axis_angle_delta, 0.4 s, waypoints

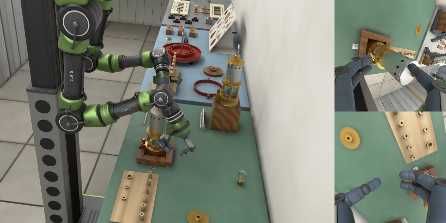R 422 -236 1022, 0 0 -100, -93 37 0, 34, tips 0 -26 130, 12 25 130, -12 25 131. L 347 6 1065, 12 -57 -81, 15 -80 58, 75, tips 0 46 145, 12 -46 147, -12 -46 147. Base. Camera 421 -1333 1901, -3 84 -54, 99 9 8

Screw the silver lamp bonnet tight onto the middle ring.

right position: 0.0 0.0 0.0; gripper: 3.3; thumb: 0.0 0.0 0.0; index: 0.0 -0.1 -0.1; middle: 0.0 0.0 0.0
left position: 0.2 -2.8 -0.2; rotation: 0.92 0.31 0.24 0.6; gripper: 7.2; thumb: 0.0 -0.3 0.1; index: 0.0 -0.1 0.0; middle: 0.0 0.0 0.0
base: 0.0 0.0 0.0
